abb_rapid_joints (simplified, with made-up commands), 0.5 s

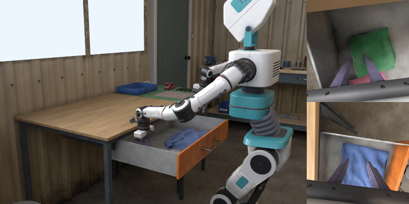R joints 85 53 -98 118 72 -77 -23, 437 -220 814, 18 -1 -98, -98 -1 -18, 60. L joints 44 42 -55 70 63 -78 21, 508 325 653, 1 -8 -100, 1 -100 8, 47. Torso joints 316. Base. Camera -344 1608 1303, 52 -83 -22, -85 -53 0
T_ROB_R: MoveAbsJ [84.5,53.5,-97.6,117.8,71.6,-77.3,-23.3], v10, fine, tool0;
T_ROB_R: g_MoveTo 59.6;
T_ROB_L: MoveAbsJ [43.9,41.7,-55.1,70.5,63.0,-78.0,20.7], v10, fine, tool0;
T_ROB_L: g_MoveTo 46.6;
Set_torso [315.7];
Set_base [0.0,0.0,0.0];

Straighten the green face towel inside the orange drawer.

T_ROB_R: MoveAbsJ [84.5,53.4,-97.6,117.7,71.7,-77.3,-23.4], v10, fine, tool0;
T_ROB_L: MoveAbsJ [43.6,40.1,-54.0,67.6,65.3,-77.0,18.0], v30, fine, tool0;
T_ROB_L: g_MoveTo 46.4;
Set_base [-0.2,0.0,0.0];
